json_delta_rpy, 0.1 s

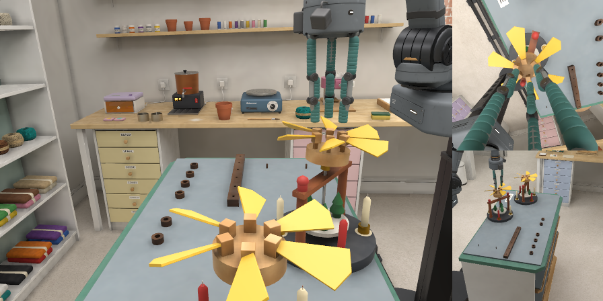R 403 333 1107, -1 5 -100, 94 35 0, 40. Base. Camera 526 959 1256, 11 -94 -33, -99 -10 -4

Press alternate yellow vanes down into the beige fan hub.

{"arm": {"position": {"x": -1.1, "y": 0.5, "z": -4.6}, "rotation": {"roll": -0.4, "pitch": -0.1, "yaw": 0.2}}}
